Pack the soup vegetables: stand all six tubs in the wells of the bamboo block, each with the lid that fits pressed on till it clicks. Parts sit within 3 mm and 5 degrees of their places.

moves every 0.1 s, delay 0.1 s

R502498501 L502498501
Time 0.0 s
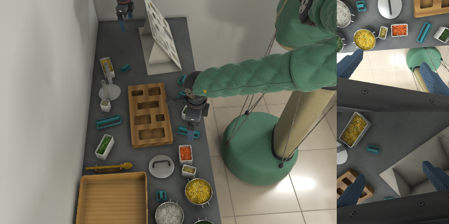C554 R446747568500600500523500597110e539658649 L523729400500600500523500597110e605589350

B501502500
B502508500
B505517500
B507524500
B509531500
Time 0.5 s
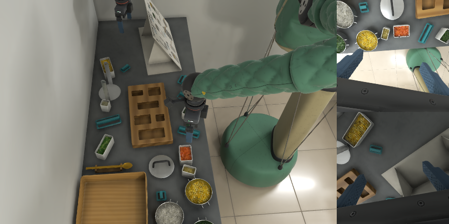C554 R444746564500600500523500597110e537658645 L521728396500600500523500597110e603589347

B511537500
B513540500
B513543500
B513544500
B513542500
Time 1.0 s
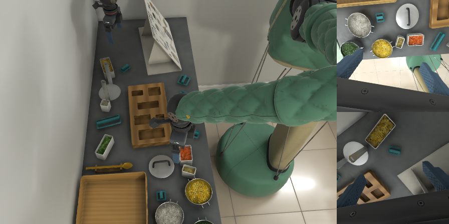C554 R432747545500600500523500597110e527658627 L510729376500600500523500597110e593589329

B512541500
B510535500
B509529501
R502498502 B507522501
B504513500
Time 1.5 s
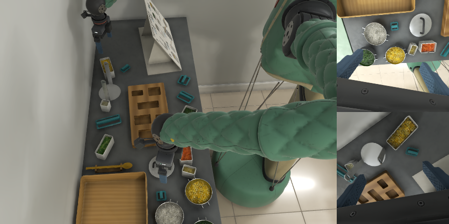C554 R423747528500600500523500597110e517658610 L500729359500600500522500597110e583589312

hold
hold
hold
hold
hold
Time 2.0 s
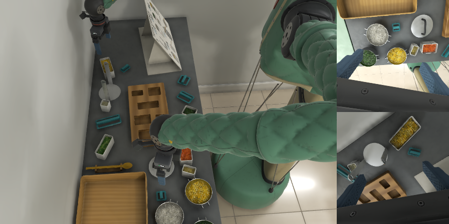C554 R422746527500600500523500597110e516658607 L500728359500600500523500597110e581588309

hold
hold
hold
hold
hold
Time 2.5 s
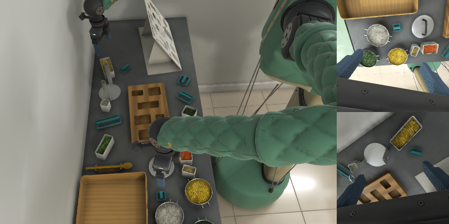C554 R421747526500600500523500597110e515658606 L499729358500600500523500597110e581589308

R504499500
R511502494
R521506488500501500500
R530510483500502500500
R536512480500502500466
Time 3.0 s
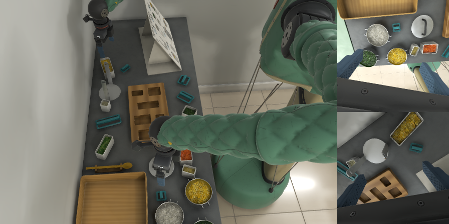C554 R427749523500600500524500597110e516659608 L499729358500600500523500597110e581589308

R542514478500502500500
R544514477500503500500
R545515476500503500500
R546516474499502500500e497510493
R545516474499502500500
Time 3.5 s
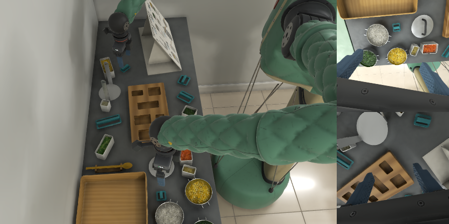C554 R449757510500600500528500596076e517662610 L499729358500600500523500597110e581589308

R545515474500503499500
R545515474500503499500
R544515475500502500500
R546516476500502500500
R546515475500503500500
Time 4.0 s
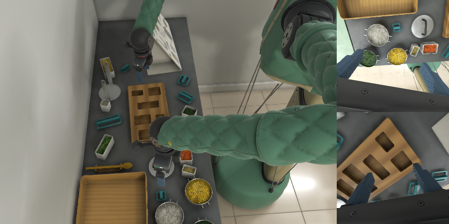C554 R473766496500600500533500595076e516667607 L499729358500600500523500597110e581589308

R546515474499503500500
R545515475499502500500e494517481
R545516476500502499500e493516478
R545515474500503500500
R546516474500503500500
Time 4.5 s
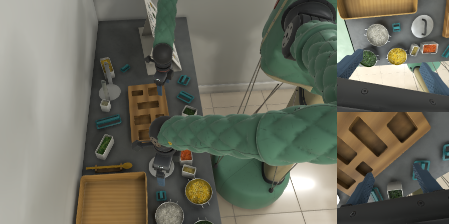C554 R496775482500600500537500593076e514674600 L499729358500600500523500597110e581589308

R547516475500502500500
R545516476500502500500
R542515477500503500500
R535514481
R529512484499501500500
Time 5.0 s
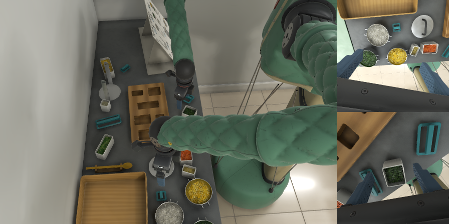C554 R519784468500600500542500591076e512686588 L499729358500600500523500597110e581589308

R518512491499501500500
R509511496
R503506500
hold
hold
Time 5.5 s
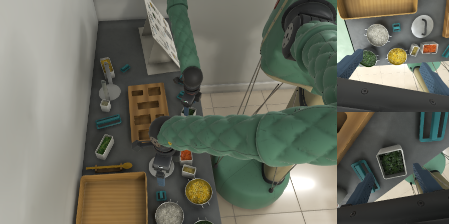C554 R525789465500600500543500590076e513693583 L499729358500600500523500597110e581589308

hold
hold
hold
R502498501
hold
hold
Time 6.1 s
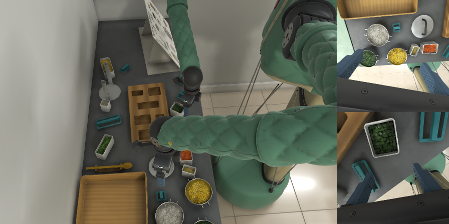C554 R525789465500600500543500590076e513693583 L499729358500600500523500597110e581589308

hold
R493500503500501500500
R484502507500502500500
R476506510500502500500
R473510511500503500500
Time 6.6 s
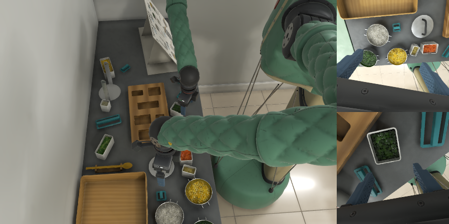C554 R521790467500600500544500590076e513692585 L499729358500600500523500597110e581589308

R477514510
R485518507
R493517503500501500500
R498513501
R501507501500500501500
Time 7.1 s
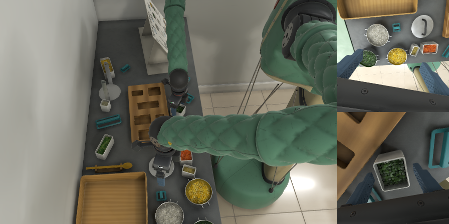C554 R511799470501600500547500588076e514695587 L499729358500600500523500597110e581589308

hold
hold
R501498501500500500472
hold
R501499500
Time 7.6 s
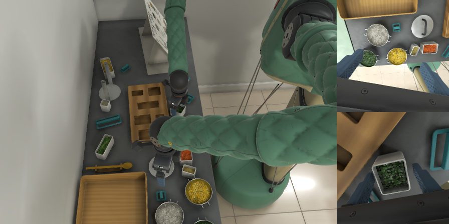C554 R511800470500600500547500588063e515696586 L499729358500600500523500597110e581589308

hold
hold
R502499500500500500493
hold
R501499501500500500504
R501499501
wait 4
R501489501
R500478503500499500500
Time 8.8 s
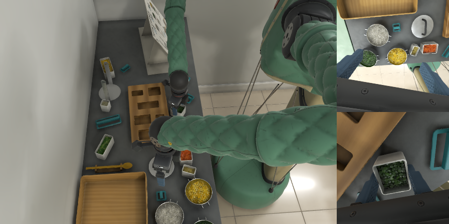C554 R511800470500600500547500588054e515696586 L499729358500600500523500597110e581589308

R496467506500497500500
R491461511500495500500
R484464517500490500500
R478474523500486500500
R474486527500484500500
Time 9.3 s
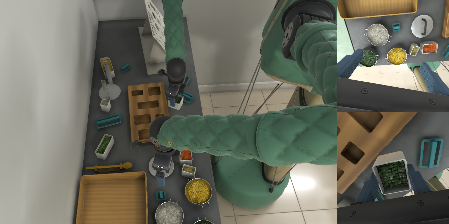C554 R507785474500600500539500592054e513684592 L499729358500600500523500597110e581589308

R473496529500483500500e502482515
R471503531500483500500e503486514
R472506529500483500500
R473507528500483500500
R475508527500484500500
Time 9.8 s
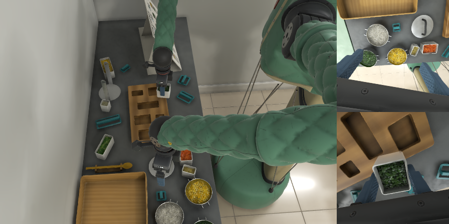C554 R492783489500600500509500600054e515675602 L499729358500600500523500597110e581589308

R479507523500487501500
R484506518500490501500
R490508511500493501500
R496509505500497500500
hold
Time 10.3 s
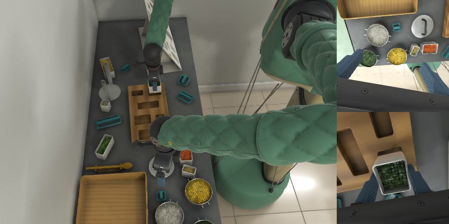C554 R481788500500600500486500599054e517674606 L499729358500600500523500597110e581589308

R501501501
hold
hold
hold
R501499500
R501501499
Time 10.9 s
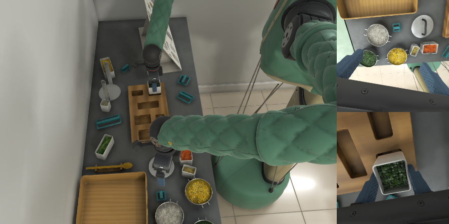C554 R481790500500600500486500599054e517675606 L499729358500600500523500597110e581589308

R501503499
R501504500
R501504500
R502504501
R502504501
